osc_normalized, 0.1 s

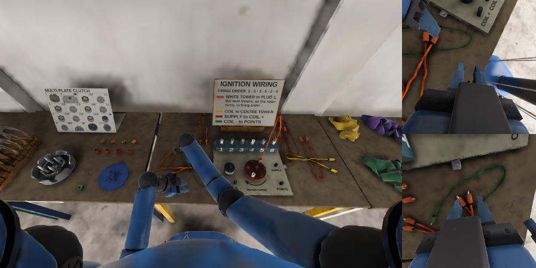R 509 28 62, 0 -17 -98, -100 -1 0, 38. L 368 82 79, 17 -56 -81, -96 -29 0, 25. Base. Head 0 52. Camera 105 1 850, 62 0 -79, 0 -100 0

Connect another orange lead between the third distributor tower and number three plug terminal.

[-0.003, -0.012, -0.031, 0.000, 0.000, 0.000, 0.19, 0.000, 0.000, 0.000, 0.000, 0.000, 0.000, 0.46, 0.000, 0.000, 0.000, 0.000, 0.000]
